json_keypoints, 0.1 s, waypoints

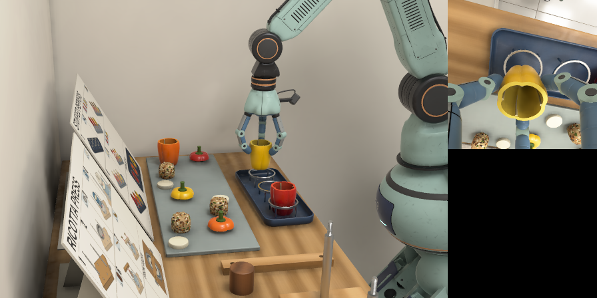R 377 26 103, 0 0 -100, 11 99 0, 50, tips 0 -34 146, 28 16 146, -28 17 146. Camera 482 1495 616, -1 -94 -33, -100 0 2
{"arm": {"points": [376.3, 25.6, 222.8, 373.1, -9.5, 102.8, 380.7, 60.6, 102.8], "thumb": [0.0, -33.8, 146.2], "index": [28.5, 16.5, 146.0], "middle": [-28.5, 16.6, 145.9]}}

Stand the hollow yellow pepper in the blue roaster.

{"arm": {"points": [366.6, 25.6, 202.8, 363.9, -2.4, 82.8, 369.8, 53.6, 82.8], "thumb": [0.0, -27.4, 144.2], "index": [19.2, 11.2, 143.2], "middle": [-19.6, 11.2, 143.2]}}
